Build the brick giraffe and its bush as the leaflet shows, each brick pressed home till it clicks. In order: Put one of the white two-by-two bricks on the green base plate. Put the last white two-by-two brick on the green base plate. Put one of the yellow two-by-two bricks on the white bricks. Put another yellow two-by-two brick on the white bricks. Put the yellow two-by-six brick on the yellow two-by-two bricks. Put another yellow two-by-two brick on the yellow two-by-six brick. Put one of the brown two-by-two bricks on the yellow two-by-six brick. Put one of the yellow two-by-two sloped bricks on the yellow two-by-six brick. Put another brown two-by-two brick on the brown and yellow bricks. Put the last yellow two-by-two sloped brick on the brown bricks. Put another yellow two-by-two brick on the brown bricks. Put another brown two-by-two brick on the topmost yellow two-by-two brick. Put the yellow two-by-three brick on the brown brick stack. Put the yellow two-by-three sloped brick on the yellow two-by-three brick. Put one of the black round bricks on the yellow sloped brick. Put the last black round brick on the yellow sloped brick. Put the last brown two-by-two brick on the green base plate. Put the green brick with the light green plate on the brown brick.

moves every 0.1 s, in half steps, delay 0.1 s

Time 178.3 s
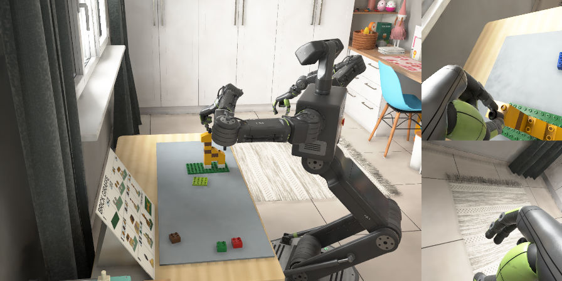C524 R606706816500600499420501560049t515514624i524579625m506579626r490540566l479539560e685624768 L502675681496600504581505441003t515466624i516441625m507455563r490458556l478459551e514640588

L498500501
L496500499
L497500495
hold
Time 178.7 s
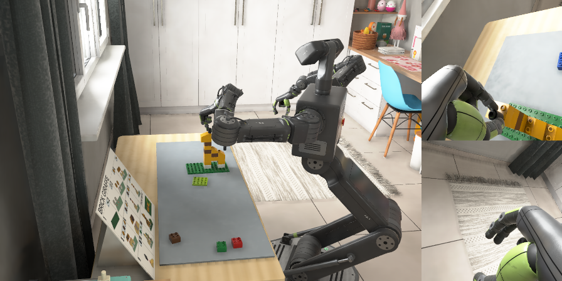C524 R607706816500600499420501560049t515514624i524579625m506579626r490540566l479539560e685624768 L502675681496600504581505441003t515466624i516441625m507455563r490458556l478459551e514640588

L501500496
L501502496
L501504498
L498506499
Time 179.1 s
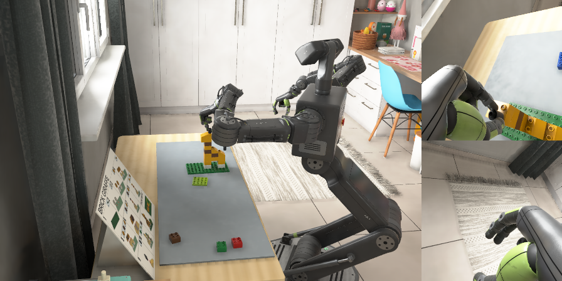C524 R606706816500600499420501560049t515514624i524579625m506579626r490540566l479539560e685624768 L502675680496600504581505441003t515466624i516441625m507455563r490458556l478459551e514640588

L498510499
hold
hold
L501508498t502484495i503516494r500499500
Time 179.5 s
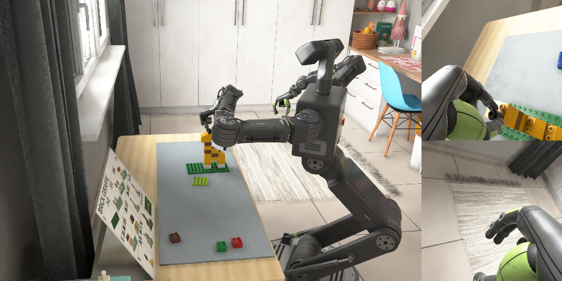C524 R607706816500600499420501560049t515514624i524579625m506579626r490540566l479539560e685624768 L502676681496600504581505441003t515466624i516441625m507455563r490458556l478459551e514641588

L501510498t502485495i503515494
L501506498t501495499i501505499r500500499
L500502500t500501500i499499500r500501500
L498500499t500504500i499497500
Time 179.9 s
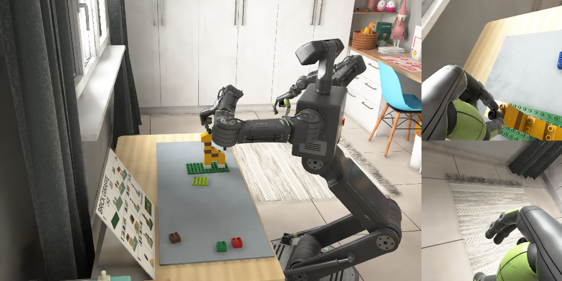C524 R607706816500600499420501560049t515514624i524579625m506579626r490540566l479539560e685624768 L502676681496600504581505441004t515466624i516440625m507455563r490458556l478459551e514641588

L498496499t500501500i500500499
L499482498t500502500i500498500
L501468502t500508500i499491500m500500502r500500502l500501501
L510468524500498500500m500502504r500500504l500501503
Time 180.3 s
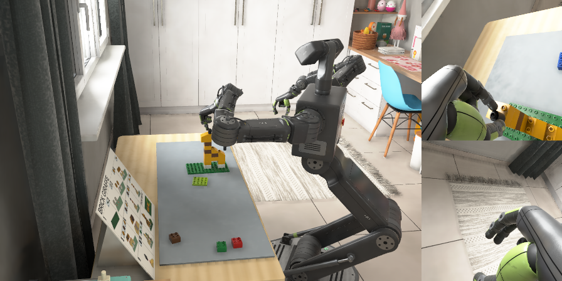C524 R606706816500600499420501560049t515514624i524579625m506579626r490540566l479539560e685624768 L502672681496600504581505441010t515470624i516437625m507455563r490458557l478459551e514639589

L521478550500496500500m500502508r500501503
L527500571500494500500i500497500m500500506r500501506l501501506
L532522581498494499500m500500503e489492595
L534540583499494498500m500500502r500501504l500500503e494500598
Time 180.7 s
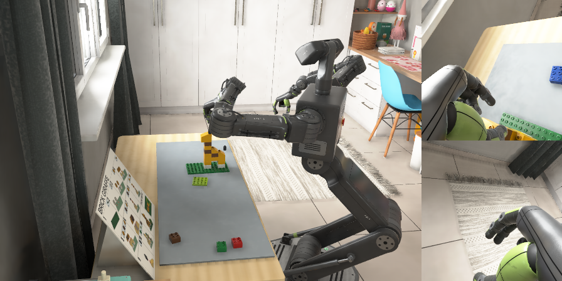C524 R607706816500600499420501560049t515514624i524579625m506579626r490540566l479539560e685624768 L506671693497600503583504444019t515476624i515430625m507456570r490459562l479460556e512637600

L531546580499494498500m499500502r500500502l500500502
L530556574500494500500r500500502
L531560572500492500500m500500502
L530564569500492500500m500500502
